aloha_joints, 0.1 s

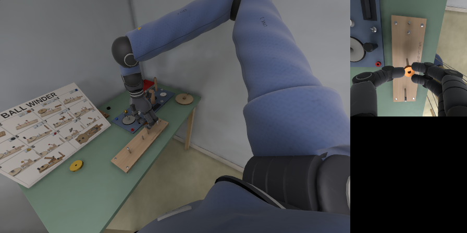R joints 118 30 -112 126 -70 21 -29, 573 -90 102, -9 0 -100, -84 -53 8, 13, tips 0 -19 158, 15 15 160, -15 17 160. Torso joints 588. Base. Camera 129 -42 576, 63 -32 -70, -45 -89 0
[2.066, 0.532, -1.960, 2.201, -1.223, 0.360, -0.500, 0.09, 0.000, -0.019, 0.158, 0.015, 0.015, 0.160, -0.015, 0.017, 0.160, 0.588, 0.000, 0.000, 0.000]

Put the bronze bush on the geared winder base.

[2.057, 0.519, -1.978, 2.183, -1.217, 0.377, -0.521, 0.00, 0.000, -0.017, 0.158, 0.015, 0.013, 0.158, -0.015, 0.014, 0.159, 0.587, 0.000, 0.000, 0.000]
